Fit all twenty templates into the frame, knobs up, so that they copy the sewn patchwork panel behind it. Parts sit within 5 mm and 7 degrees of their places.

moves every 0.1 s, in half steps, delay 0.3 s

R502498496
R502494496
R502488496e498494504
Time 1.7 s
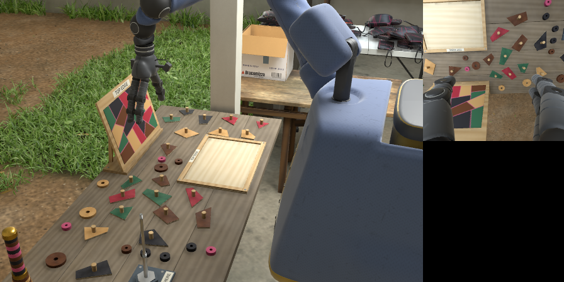C528 R448661612500600499462499407152t500408677i515590678m485590678e543554665

R502478496e498482504
R502468496e497472503
R502460496e498466504
R501450498e499460502
R501442498e502456501
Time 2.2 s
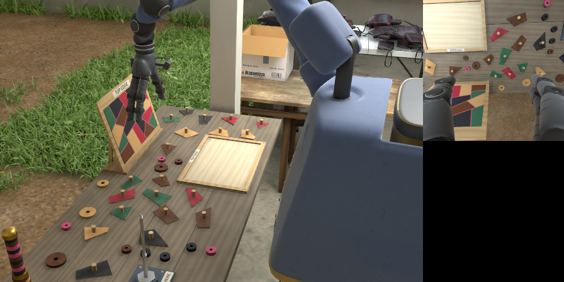C528 R448659612500600499462499407152t500408677i515590678m485590678e543552665

R502444496e500458500
R502450496e499460502
R502456496e497462503
R501456498e498460504
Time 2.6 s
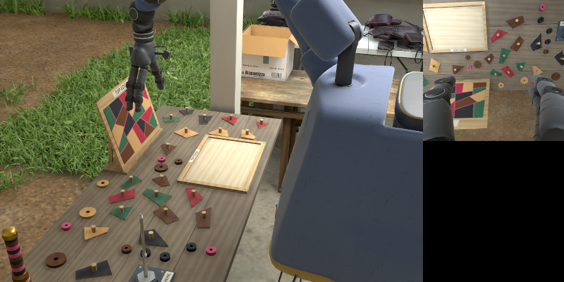C528 R448649613500600499462499407152t500408677i515590678m485590678e543543665

R502454496e498460504
R502454496e498460504
R502454496e498460504
R502452496e498460504
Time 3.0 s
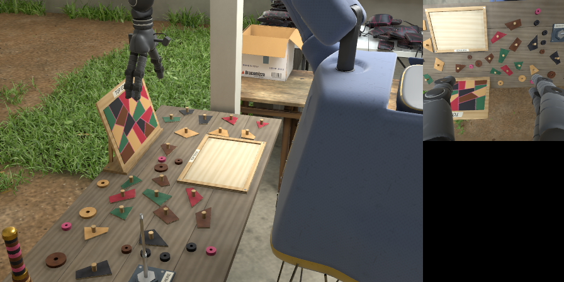C528 R448640612500600499462499407152t500408677i515590678m485590678e543534665

R502454496e498460504
R502454496e498460504
R502454496e498460504
R502452496e499460502
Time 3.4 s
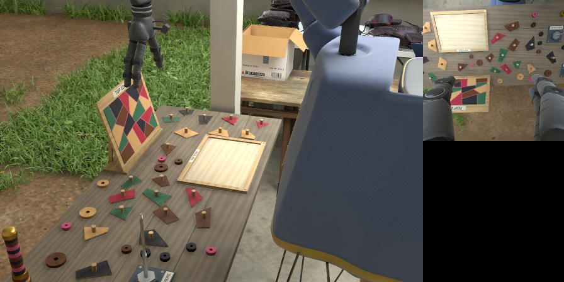C528 R448630612500600499462499407152t500408677i515590678m485590678e543524665

R502456496e498462504
R502454496e498462504
R502456496e498462504
R502454496e499462502
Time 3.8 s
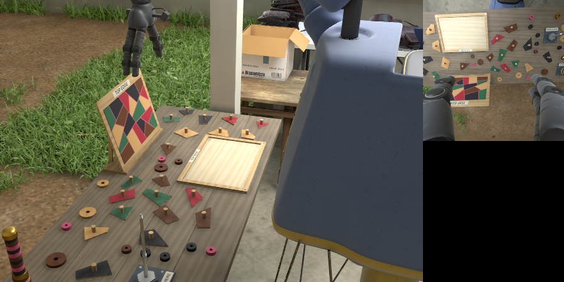C528 R448621612500600499462499407152t500408677i515590678m485590678e543515665

R502458496e497464503
R502458496e497462503
R502456496e498460504
R502456496e498462504
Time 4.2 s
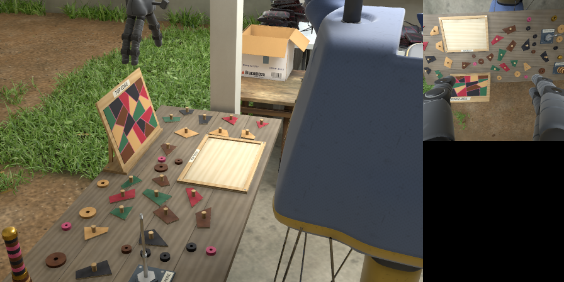C528 R448612612500600499462499407152t500408677i515590678m485590678e543506665

R502464496e496466505
R502474496e495474507
R502484496e496486505
hold
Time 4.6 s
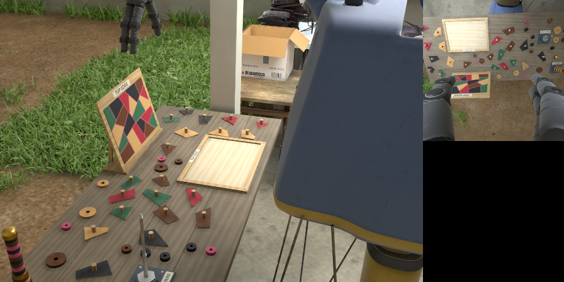C528 R448604612500600499463499407152t500408677i515590678m485590678e543497665

hold
hold
hold
B497499502
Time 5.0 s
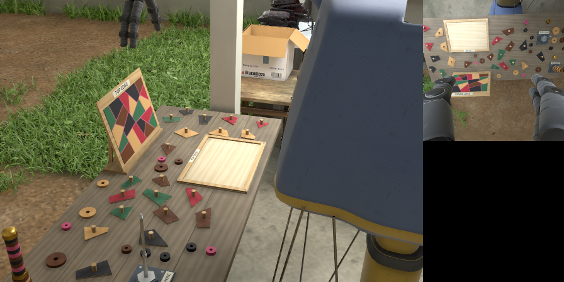C528 R448601612500600499463499407152t500408677i515590678m485590678e543493665

B488496508
B475490518
B461485528
B451481535
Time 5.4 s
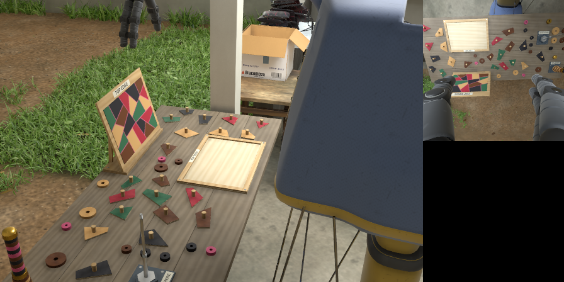C528 R448601612500600499463499407152t500408677i515590678m485590678e543493665

B445479538
B444477540
B446478538
B453482533
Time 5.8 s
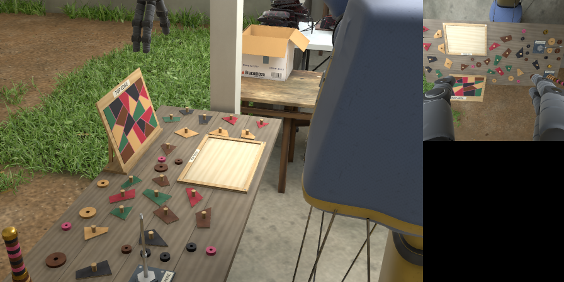C528 R459600600500600499471499404152t500408677i515590678m485590678e549493662

B464487525
B477491516
hold
hold
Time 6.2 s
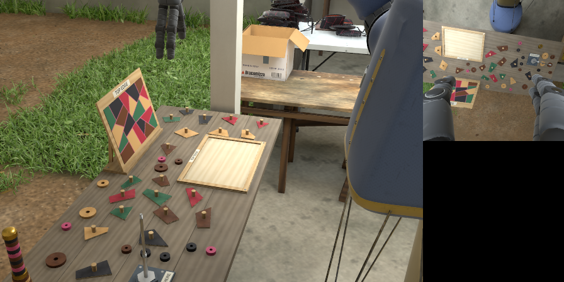C528 R473600586500600499481499402152t500408677i515590678m485590678e555493656

R499498497
hold
hold
hold
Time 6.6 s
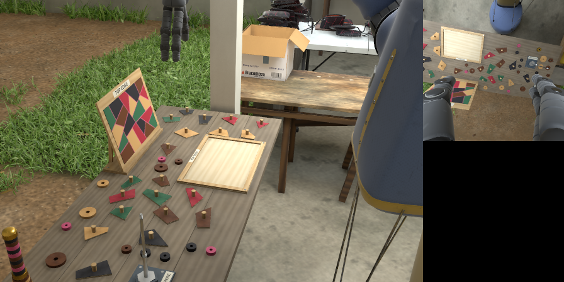C528 R475601584500600499483499402152t500408677i515590678m485590678e556493655

hold
hold
hold
R502508501t500506500i500494500m500494500
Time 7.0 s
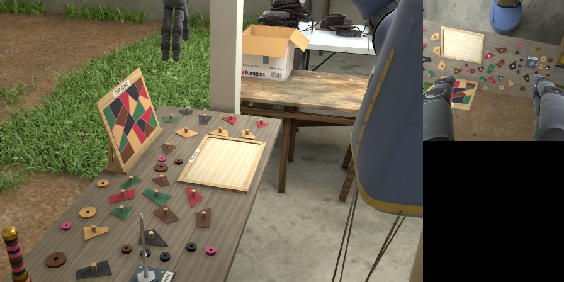C528 R476600584500600499483499402152t500408677i515590678m485590678e558493656

R509520510500502500500t500512500i500488500m500488500
R516538528500508500500t500511500i500489500m500489500
R524556551500514500500t500509499i500490499m500490499
R535574577500520500500t500507499i500489499m500489499e527552570
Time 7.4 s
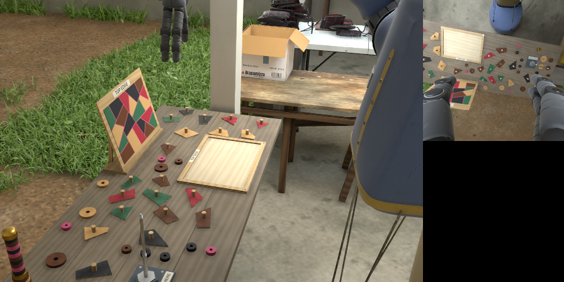C528 R475602584500600499483499402151t500412677i515586679m485586679e557494656

R543588596500524500500t500506500i500489500m500489500e540562581
R547600606500526500500t500506500i500490500m500490500e546572588
R547608611502528501500t500507500i500495500m500495500e549582592
R549612611502528501500t500508500i500496500m500496500e554588589
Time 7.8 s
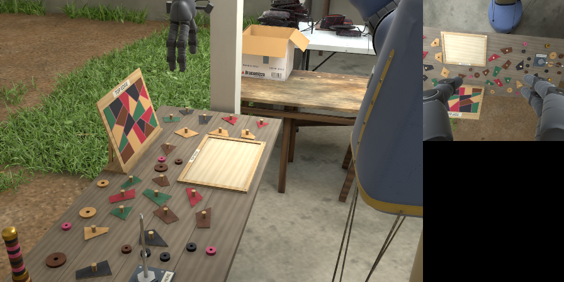C528 R481615597500600499471499404123t500425676i515570678m485570678e560501666

R549614611502528501500t500499500i500497500m500497500e557590582
R549612611502528501500t500507501i500489500m500489500e562590575
R547610611502528501500t500503500i500499500m500499500e564590570
R546602608502526501500t500507500i500497500m500497500e565586562
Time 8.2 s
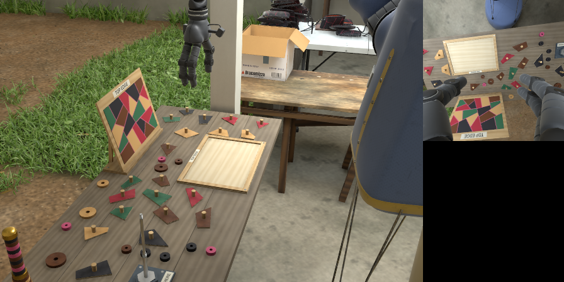C528 R490639621500600498453499412108t500433677i515563678m485563678e570517684

R544594603502526501500t500500499i500505500m500505500e566588555
R536580584502522501500e560604553
R528566563502516501500e547606543
R517546537502508501500e530576527
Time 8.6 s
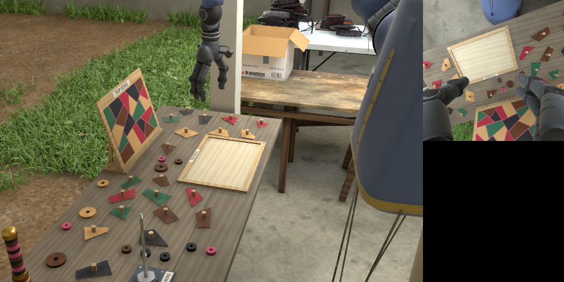C528 R500662645500600498436499423098t500438677i515559678m485559678e584535699

R508528516502504501500
R501510503
hold
R502496496
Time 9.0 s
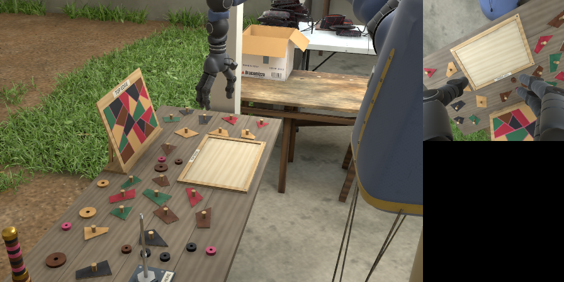C528 R505675657500600498429499430103t500436676i515562678m485562678e594554708

hold
hold
hold
R502496496
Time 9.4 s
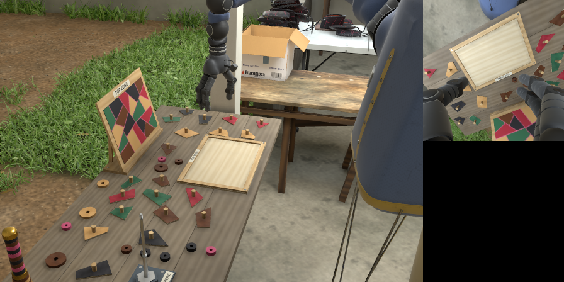C528 R505676658500600499428499430103t500436676i515562678m485562678e594555708

R502494494
hold
hold
hold
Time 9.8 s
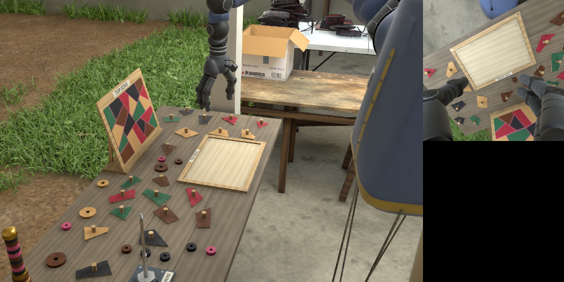C528 R505676658500600499428499430103t500436676i515562678m485562678e594555708

R499500502500502500500t500510500i500492500m500492500
R496506509t500514500i500488500m500488500
R487512527500506500500i500488500m500488500
R475518546500512500500i500488500m500488500
R461526573502516501500t500503500i500488500m500488500e489512500
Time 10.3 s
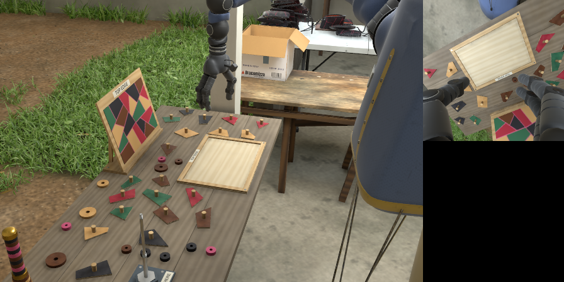C528 R505676658500600499428499431094t500441676i515558678m485558678e594556708

R451532592502520501500t500508500i500488500m500488500e483514499
R445536603501522503500t500511500i500488500m500488500e476514496
R443540606501524503500t500512500i500488500m500488500e468514493
R442544608501524503500t500512500i500488500m500488500
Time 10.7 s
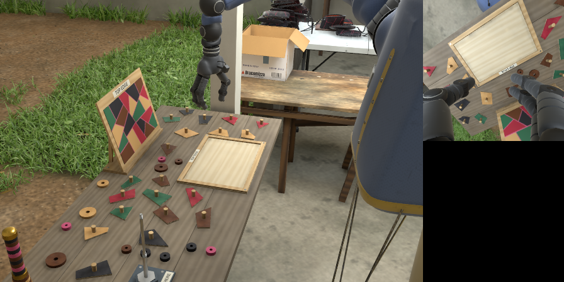C528 R498681670500600499422500437070t500451676i515543678m485543678e593557708

R441544610502524501500t500512500i500488500m500488500
R441546610504524502500t500512500i500490500m500490500
R440548607503524503500t500511500i500495500m500495500e434524481
R442548608503524503500t500505500i500497500m500497500
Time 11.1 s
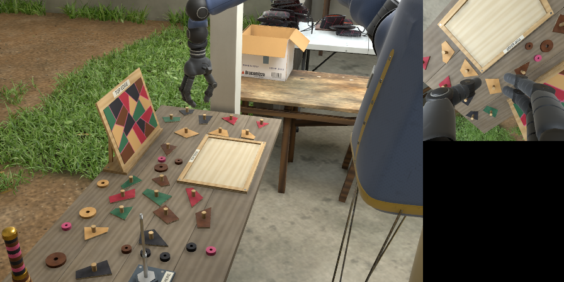C528 R486691693500600498412499452040t500465676i515529678m485529678e586560707

R440544609503522503500t500500499
R440544609503522503500t500503499i500496499m500496499
R440540607503524503500t500502500i500499500m500499500
R445536601504522502500t500503499i500497499m500497499e401562452
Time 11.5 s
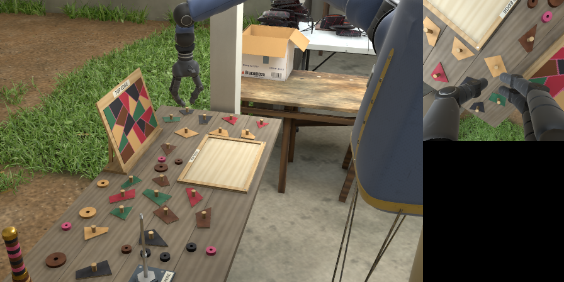C528 R473702716501600498405500468022t500477676i515521678m485521678e573565703

R448530593504520502500t500507498i500494498m500494498
R453522578503518503500t500500501i500501500m500501500
R463520563503514503500e415596439
R478514538504510502500e432586446
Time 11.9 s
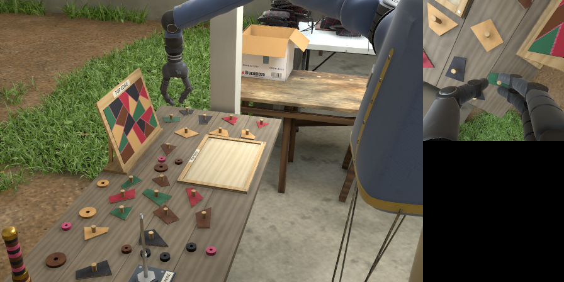C528 R462712738501600498401500483017t500479675i515518678m485518678e555575695

R489508517e452566459
R497500503e472540473
Re480528481
hold
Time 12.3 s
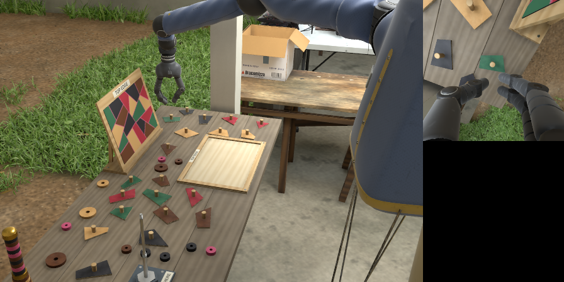C528 R455717751500600499400500493018t500479677i515520678m485520678e539590685

hold
R508510486e492530488
R513522475e502534496
R517538468500502500500
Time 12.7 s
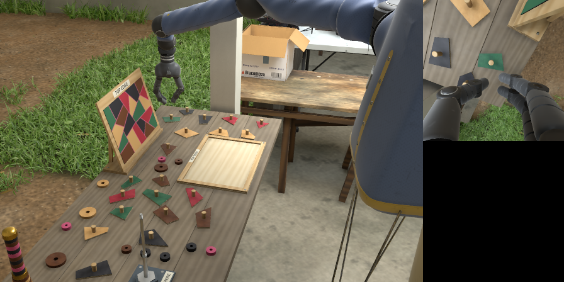C528 R454717751500600500400500492018t500479677i515520678m485520678e538592684

R516546468
R512548470
R510538480t500504500i500497500m500497500
R506524490t500505500i500496500m500496500
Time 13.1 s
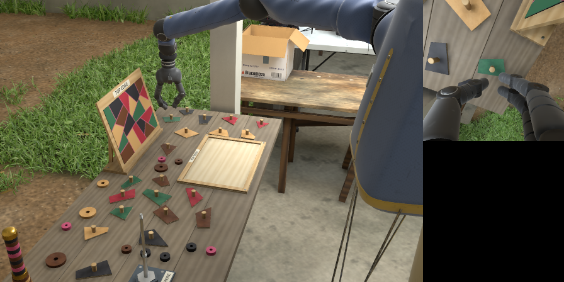C528 R456723747500600500400500493018t500479677i515520678m485520678e541594686

R504512495t500505500
R502500496t500503500i500496500m500496500
Rt500502499i500499500m500499500
hold
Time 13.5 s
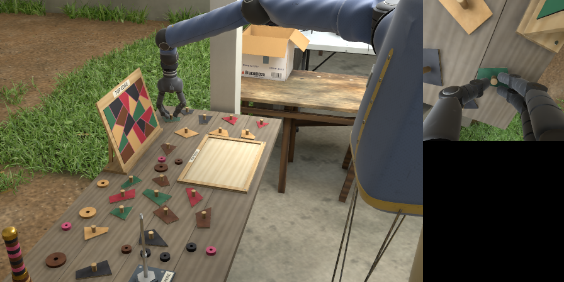C528 R457731744500600500400500493012t500483677i515517678m485517678e542598687

Rt500502500i500499500m500499500
Rt500502500
hold
Ri500497499
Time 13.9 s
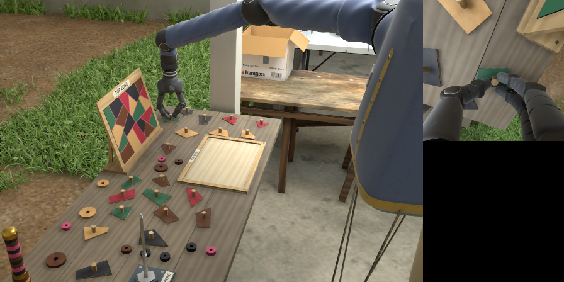C528 R457731744500600500400500493009t500485676i515516678m485515678e542599687

hold
R506496496
R509496495
hold
